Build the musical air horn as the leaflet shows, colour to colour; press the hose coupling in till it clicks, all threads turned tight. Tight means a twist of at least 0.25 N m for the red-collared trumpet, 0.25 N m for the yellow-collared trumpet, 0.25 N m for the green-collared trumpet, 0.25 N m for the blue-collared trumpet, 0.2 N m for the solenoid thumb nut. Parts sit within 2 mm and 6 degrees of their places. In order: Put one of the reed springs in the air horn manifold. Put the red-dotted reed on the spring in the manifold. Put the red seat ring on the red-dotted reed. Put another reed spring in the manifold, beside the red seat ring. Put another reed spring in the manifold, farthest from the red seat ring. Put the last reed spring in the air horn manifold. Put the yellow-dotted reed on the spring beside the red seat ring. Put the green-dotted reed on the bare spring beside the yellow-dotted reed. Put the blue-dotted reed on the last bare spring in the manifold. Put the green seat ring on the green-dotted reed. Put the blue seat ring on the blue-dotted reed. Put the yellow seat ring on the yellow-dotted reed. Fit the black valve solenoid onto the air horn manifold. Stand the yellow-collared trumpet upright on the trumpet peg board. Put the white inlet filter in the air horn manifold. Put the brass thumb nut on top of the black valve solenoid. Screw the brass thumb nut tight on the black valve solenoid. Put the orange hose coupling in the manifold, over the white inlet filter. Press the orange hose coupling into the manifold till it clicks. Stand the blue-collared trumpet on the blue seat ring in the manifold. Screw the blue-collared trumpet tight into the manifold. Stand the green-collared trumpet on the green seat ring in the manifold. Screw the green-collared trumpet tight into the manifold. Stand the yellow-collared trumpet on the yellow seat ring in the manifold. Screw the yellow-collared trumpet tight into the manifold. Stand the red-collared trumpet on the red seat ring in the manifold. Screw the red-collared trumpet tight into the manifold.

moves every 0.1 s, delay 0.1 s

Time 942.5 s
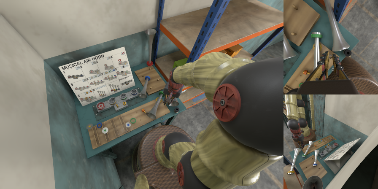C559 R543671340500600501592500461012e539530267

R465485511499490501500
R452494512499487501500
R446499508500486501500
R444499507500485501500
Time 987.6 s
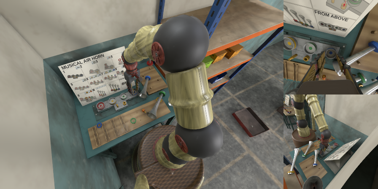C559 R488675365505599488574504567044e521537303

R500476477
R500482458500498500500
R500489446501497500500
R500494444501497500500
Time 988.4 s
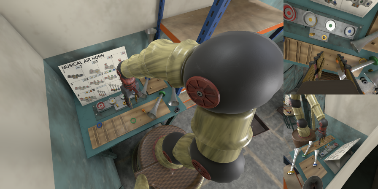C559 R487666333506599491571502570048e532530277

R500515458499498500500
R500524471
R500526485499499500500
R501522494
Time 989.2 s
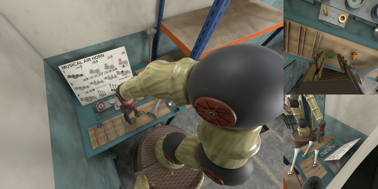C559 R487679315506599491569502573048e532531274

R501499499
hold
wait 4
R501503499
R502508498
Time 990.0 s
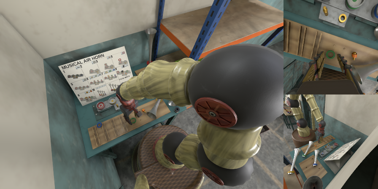C559 R487679314506599491569502573048e532531274

R502510498
R502510498
R501507498
R501504499
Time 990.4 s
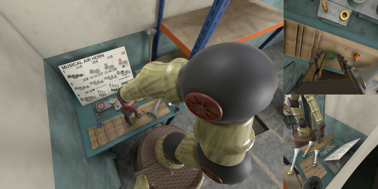C559 R487684314506599491569502573048e529532276

R501501500
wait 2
R501501500500500500490
R501501500500500500490
R501501500500500500490
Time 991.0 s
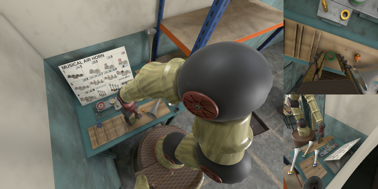C559 R487684314506599491569502573048e528532277

hold
hold
R501501500500500500490
hold
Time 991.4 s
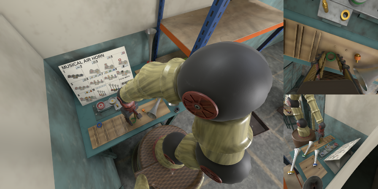C558 R487684314506599491569502573038e528532277

hold
R502496500
R501488502
R497482509501501500500
R492481519502501501500
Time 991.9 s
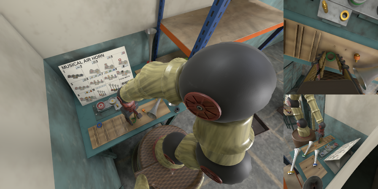C559 R487682314506599491569502573038e530532276

R488484530502502501500
R483486541502503502500
R481488547503503502500
R480489548503502502500
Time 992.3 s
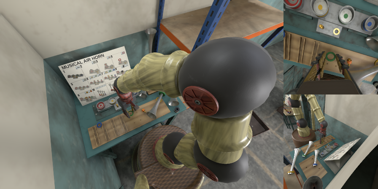C559 R482676326504600493571502571038e528531279

R480489546504502502500
R481490545504503502500
R484492539504503502500
R489495529
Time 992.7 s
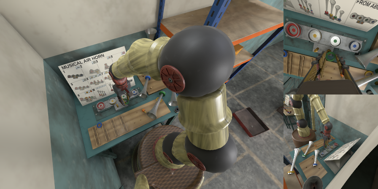C559 R473672345502600497573501568038e522533288

R493497519502501501500
R495500513
R497503509
R499507504
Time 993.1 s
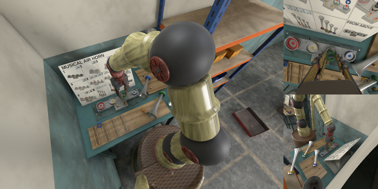C559 R469671355500600499575500567038e518535293

R500507501
R501503499501500501500
hold
hold
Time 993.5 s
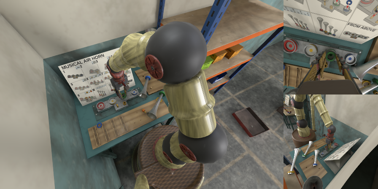C559 R468674356500600499575500567038e517536295

hold
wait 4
R502500500
R502502501
R502502501
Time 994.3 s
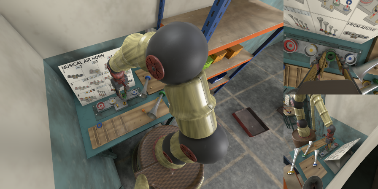C559 R468674356500600500575500567038e517536295

hold
hold
hold
R501498500500500500509
hold
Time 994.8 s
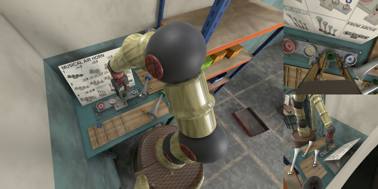C559 R468675357500600500575500567038e517536295

hold
R501499499
hold
hold
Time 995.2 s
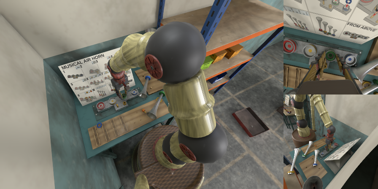C559 R468675357500600500575500567043e517536295

hold
hold
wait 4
R501488499500500500497
R498477496500498499500
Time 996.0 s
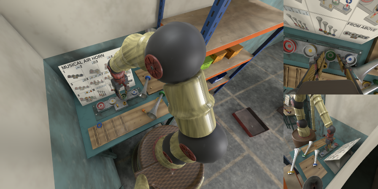C559 R468675357500600500575500567047e517536295

R489473482501489497500
R478478467500480495500
R471488457499474494500
R468495454499471493500
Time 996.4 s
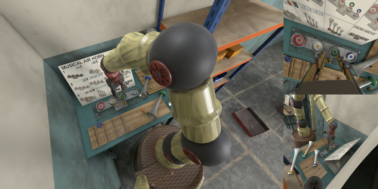C559 R465667352503600501567498574045e518533289

R469499453498470493500
R469499453497471493500
R469499453496471493500
R469499453495471493500
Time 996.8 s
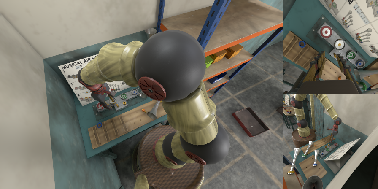C559 R451665331514599503527493596044e512534284

R469502453494471492500
R471506455494473493500
R477516464494479495500
R485524476495486496500
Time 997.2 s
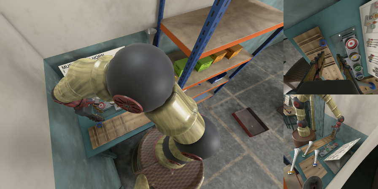C559 R438666312524597504486499599044e500537281

R493527488497492498500
R498522496
R502512499
hold
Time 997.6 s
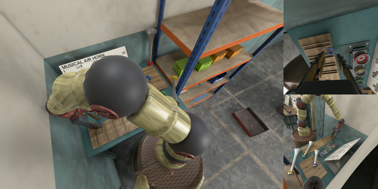C559 R434677306528596504472504596044e491542281

hold
hold
hold
R501499500
hold
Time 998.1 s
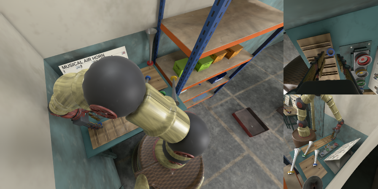C559 R434678306527596504473504596044e491542281

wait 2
R503503499
R504507499501500501500
R504510499
R504508500501500501500
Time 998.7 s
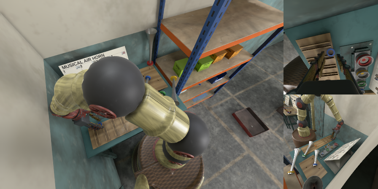C559 R434680306527596504473504596044e490542281

R504507500501500500500
R502504500
hold
R501501500
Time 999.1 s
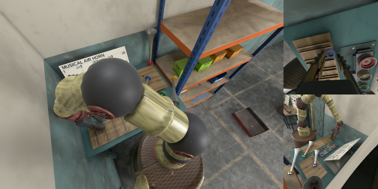C559 R435683306527596505473502596044e489543281

hold
hold
R501501499501500500486
hold
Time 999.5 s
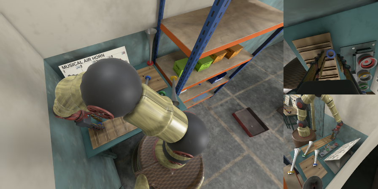C559 R435683306527596505473503596044e489544282

R502501500500500501500
hold
hold
hold
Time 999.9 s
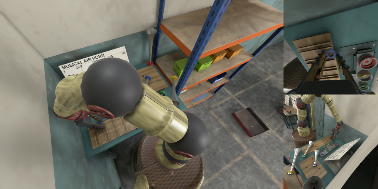C558 R435683306526596504473503596036e489543282

R501501500
hold
R503496501
R505488501501501501500
R513482503501504502500
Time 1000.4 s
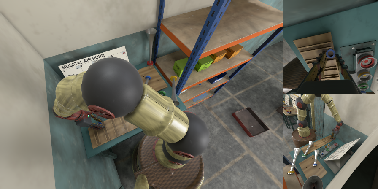C559 R436682306526596505473502596033e489543282

R525481506502509503500
R538486511502514504500
R548489515502517505500
R552491518502519506500
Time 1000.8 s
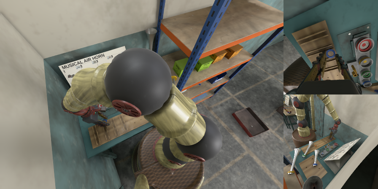C559 R447676310522598504488499599033e501538281

R551491522503521506500
R548492528502522505500
R543493535502522505500
R538493541501522505500
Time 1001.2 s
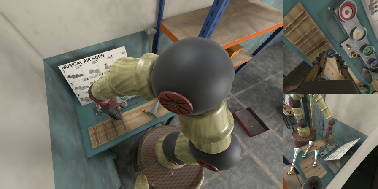C559 R464674318514599501514497599033e519532279

R533493545501522505500
R529493548501521505500
R526494551501521504500
R523494552500520504500
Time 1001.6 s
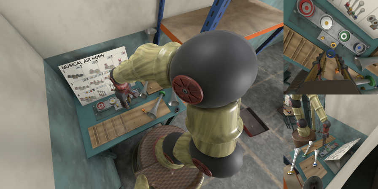C559 R478672336505600498544500590033e526531281

R522495551499520504500
R519496545500517504500
R515498534500513502500
R510500523500509501500
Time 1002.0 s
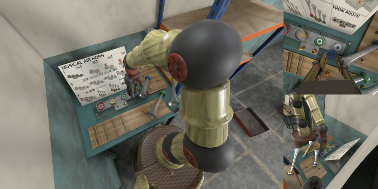C559 R487670358496600495569506572033e526533290

R507502515500506501500
R504504510500504501500
R503507505
R501507502
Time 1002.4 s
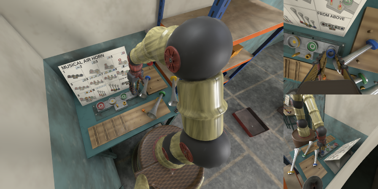C559 R490672364495600495575507566033e526534295

R501503500
hold
hold
hold
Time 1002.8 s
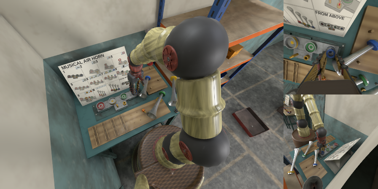C559 R490673364495600495575507566033e526535297

R501499500
hold
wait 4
R500501498
R500503497
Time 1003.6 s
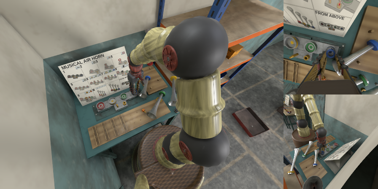C559 R490674364495600495575507566033e525535297

R500502497
hold
hold
hold
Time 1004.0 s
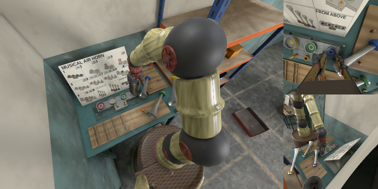C559 R489675363495600495574507566033e525535297

R502499499
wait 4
R501498499500500501510
hold
hold
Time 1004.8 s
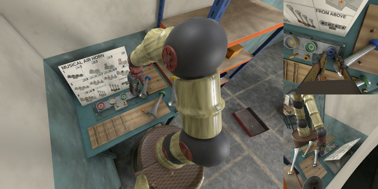C559 R489675363494600495574508566033e525535297

hold
hold
hold
hold
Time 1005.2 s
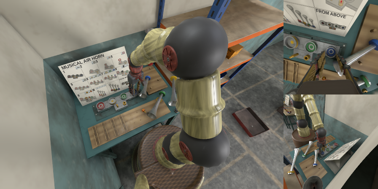C559 R489675363494600495574508566044e525535297

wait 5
R501490500500500500510
R503479499
R510468496501502499500
R520465492501504499500
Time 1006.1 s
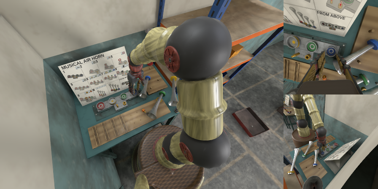C559 R489672363494600495574508566043e527534294

R532472487501505499500
R543484484501507498500
R548495482501508497500
R547502482502508497500
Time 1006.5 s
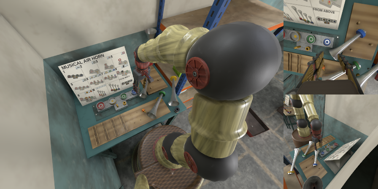C559 R501660359496600497579505561053e534530282

R541512484501507497500
R533520487501505497500
R520529492
R510532496500501498500
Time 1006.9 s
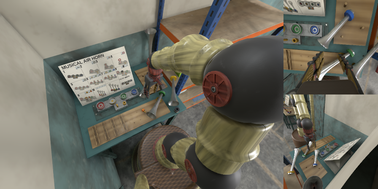C559 R518665353498600499585502553053e537529275

R504529498500501499500
R502520499
R501510498
hold
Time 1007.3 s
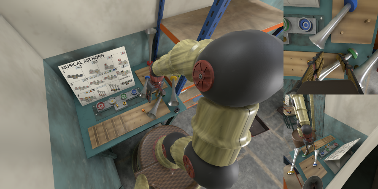C559 R520677351500600499586501552053e536532282

hold
hold
hold
hold
hold
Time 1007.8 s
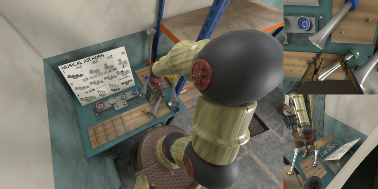C559 R520678351500600500586500552053e536532282

hold
R503504500
R506509500
R505511500
R503510499
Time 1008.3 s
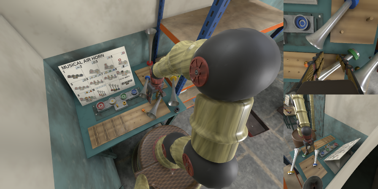C559 R521680352500600500586501552053e536532284

R501508499
R501505499
hold
hold
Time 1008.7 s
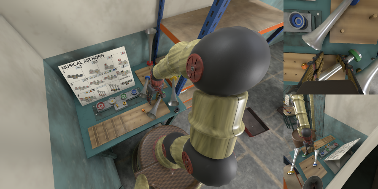C559 R522684352500600500586500552053e535534287

R498500498
R496500497
R494500496
R493500496
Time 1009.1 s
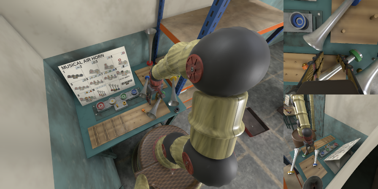C559 R520683351500600500586500552054e535534287

R493500495
R493500496
hold
R498500498
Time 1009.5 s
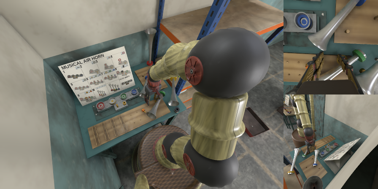C559 R518683350500600500586500552054e534533286

hold
hold
hold
R497500497
R493500495
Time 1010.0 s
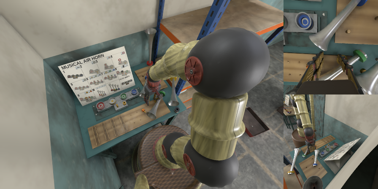C559 R517684350500600500585500552054e534533286

R490500494
R489500495
R490500494
R490500494
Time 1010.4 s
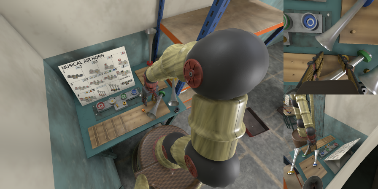C559 R513683348501600500586500552054e533533285

R490500494
R490500494
R490498495
R492497495
